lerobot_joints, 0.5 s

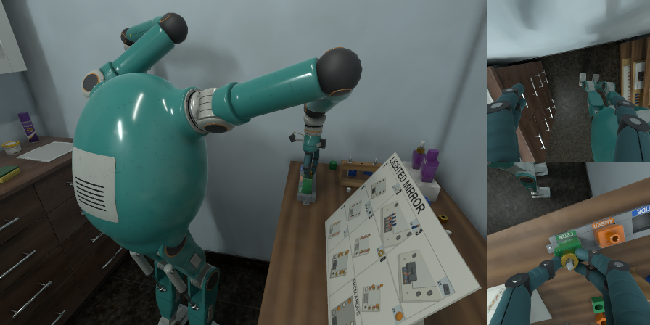R joints 65 116 -75 127 97 -61 28, 292 -447 104, -1 0 -100, 100 -2 -1, 16, tips 0 -17 145, 12 17 146, -12 14 146. L joints 155 -9 114 132 -127 -82 7, 283 330 319, 0 0 -100, 0 -100 0, 126, tips 0 75 145, 12 -74 147, -12 -74 147. Torso joints 465. Base. Camera -540 -643 559, 78 44 -45, 48 -88 -3
{"right_j1.pos": 65.3, "right_j2.pos": 116.3, "right_j3.pos": -75.0, "right_j4.pos": 127.3, "right_j5.pos": 97.3, "right_j6.pos": -61.1, "right_j7.pos": 28.4, "right_grip.pos": 13, "right_thumb_x.pos": 0.0, "right_thumb_y.pos": -17.3, "right_thumb_z.pos": 144.7, "right_index_x.pos": 11.5, "right_index_y.pos": 17.5, "right_index_z.pos": 146.5, "right_middle_x.pos": -11.5, "right_middle_y.pos": 14.0, "right_middle_z.pos": 145.9, "left_j1.pos": 154.5, "left_j2.pos": -9.3, "left_j3.pos": 114.3, "left_j4.pos": 131.9, "left_j5.pos": -126.9, "left_j6.pos": -81.9, "left_j7.pos": 7.0, "left_grip.pos": 100, "left_thumb_x.pos": 0.0, "left_thumb_y.pos": 75.1, "left_thumb_z.pos": 145.4, "left_index_x.pos": 11.5, "left_index_y.pos": -74.1, "left_index_z.pos": 146.5, "left_middle_x.pos": -11.5, "left_middle_y.pos": -74.1, "left_middle_z.pos": 146.5, "t1.pos": 465.4, "forward.pos": 0.0, "left.pos": 0.0, "turn_left.pos": 0.0}

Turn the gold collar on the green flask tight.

{"right_j1.pos": 63.1, "right_j2.pos": 116.2, "right_j3.pos": -72.7, "right_j4.pos": 127.6, "right_j5.pos": 96.9, "right_j6.pos": -61.0, "right_j7.pos": 75.6, "right_grip.pos": 1, "right_thumb_x.pos": 0.0, "right_thumb_y.pos": -2.5, "right_thumb_z.pos": 138.7, "right_index_x.pos": 11.5, "right_index_y.pos": 3.7, "right_index_z.pos": 142.2, "right_middle_x.pos": -11.5, "right_middle_y.pos": 4.1, "right_middle_z.pos": 142.0, "left_j1.pos": 154.5, "left_j2.pos": -9.3, "left_j3.pos": 114.3, "left_j4.pos": 131.9, "left_j5.pos": -126.9, "left_j6.pos": -81.9, "left_j7.pos": 7.0, "left_grip.pos": 100, "left_thumb_x.pos": 0.0, "left_thumb_y.pos": 75.1, "left_thumb_z.pos": 145.5, "left_index_x.pos": 11.5, "left_index_y.pos": -74.1, "left_index_z.pos": 146.5, "left_middle_x.pos": -11.5, "left_middle_y.pos": -74.1, "left_middle_z.pos": 146.5, "t1.pos": 465.4, "forward.pos": -0.2, "left.pos": 0.0, "turn_left.pos": 0.0}
